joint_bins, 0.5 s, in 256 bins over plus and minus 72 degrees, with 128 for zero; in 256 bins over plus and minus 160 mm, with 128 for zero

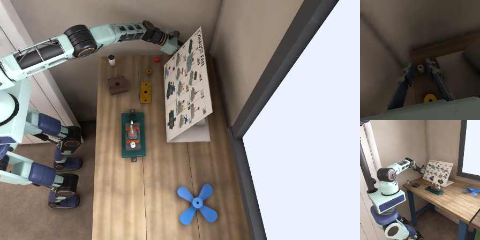R joints -26 84 25 41 77 -40 100, 820 371 32, 84 -4 -54, -5 -100 0, 36. Torso joints 356. Base. Camera 568 -545 1058, 12 46 -88, 99 -11 8

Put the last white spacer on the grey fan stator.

128 129 128 127 128 128 128 12 128 128 128 128
